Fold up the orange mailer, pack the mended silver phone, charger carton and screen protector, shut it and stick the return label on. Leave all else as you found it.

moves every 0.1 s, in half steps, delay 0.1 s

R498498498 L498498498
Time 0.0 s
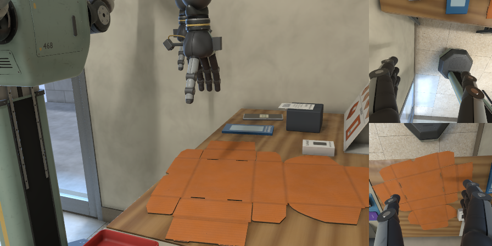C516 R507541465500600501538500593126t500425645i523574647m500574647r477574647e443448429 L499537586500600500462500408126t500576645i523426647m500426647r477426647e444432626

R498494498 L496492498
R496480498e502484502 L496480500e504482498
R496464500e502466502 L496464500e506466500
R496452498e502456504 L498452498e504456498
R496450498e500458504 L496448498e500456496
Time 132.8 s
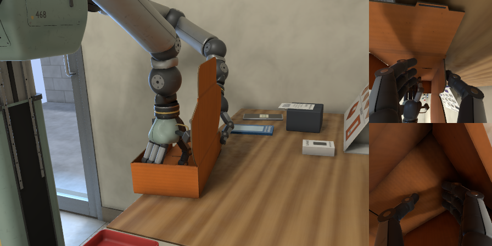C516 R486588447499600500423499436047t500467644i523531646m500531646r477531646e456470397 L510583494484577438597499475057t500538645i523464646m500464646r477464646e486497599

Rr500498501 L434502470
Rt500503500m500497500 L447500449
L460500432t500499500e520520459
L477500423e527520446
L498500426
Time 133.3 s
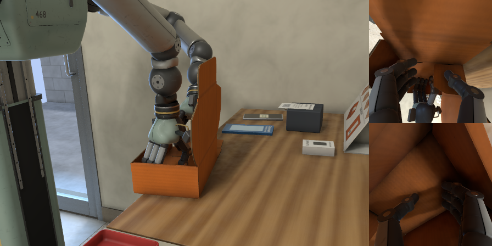C516 R486588447499600500423499436047t500467644i523531646m500531646r477531646e456470397 L496583482483577438597500474057t500538645i523464646m500464646r477464646e489501592

L505500448t500499500
L505498476
L498498506
L494498530
L495498550
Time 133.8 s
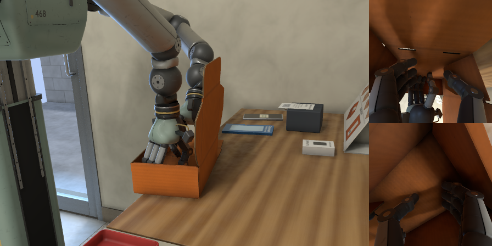C516 R486588447499600500423499436046t500467644i523531646m500531646r477531646e456470397 L496583476484577438597500474056t500537645i523464646m500464646r477464646e490502590

L498498564
L502498562t500501500
L505498554
L504498536
Rt500502501 L501500514
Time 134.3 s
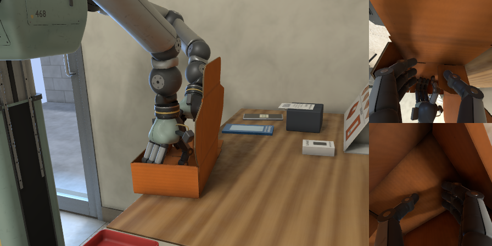C516 R486588447499600500423499436046t500467644i523531646m500531646r477531646e456470397 L497582491484577438597500474056t500537645i523464646m500464646r477464646e484497601

L500500502502500500500
Rm500498501
hold
Rm500499501 L500500494
Rt500501500i500499500r500499500 L494502472
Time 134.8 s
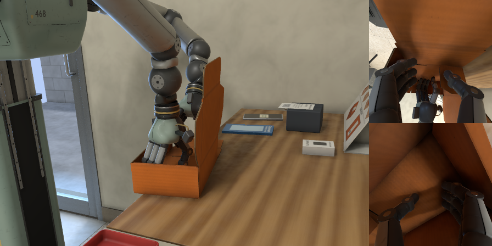C516 R486588447499600500423499436046t500467644i523530646m500530646r477531646e456470397 L497582492484577438597500474056t500537645i523464646m500464646r477464646e484497600

L491504446
Rt500499501i500501501m500500501 L494502430
Rr500500501 L500500428
L510500435
L521500445
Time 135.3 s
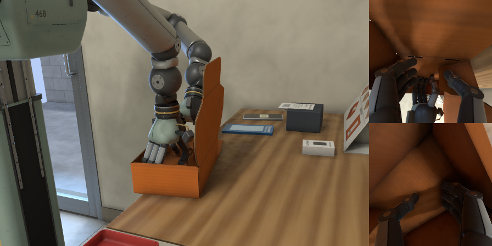C516 R486588447499600500423499436046t500467644i523529646m500530646r477531646e456470397 L496583477483577438597500474056t500537645i523464646m500464646r477464646e490503588

L516498465
R494520498500500500500t500498501m500501501 L506498492
Ri500502501 L498498532e494484526
L494498568
L494498595t500501500
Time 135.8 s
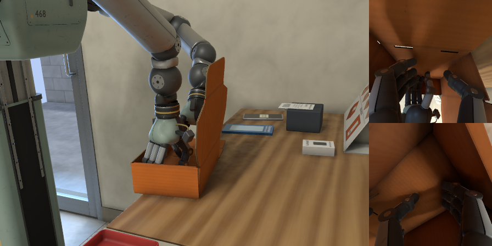C516 R486588447500600500423499437046t500467644i523529646m500530646r477531646e456470397 L498583476484577438597500474056t500537645i523464646m500464646r477464646e490501591

L496498604
Rr500501501 L506496608
L516496603
L517498593
Rt500497501 L507498584
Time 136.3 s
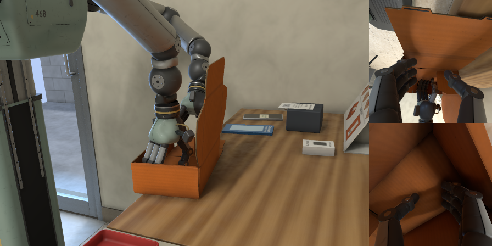C516 R486588447500600499423499437046t500467644i523530646m500530646r477531646e456470397 L500582504484577438597500474056t500538645i523464646m500464646r477464646e478492609

L482498561
L460500538
L449500517
L450500497
L462502468
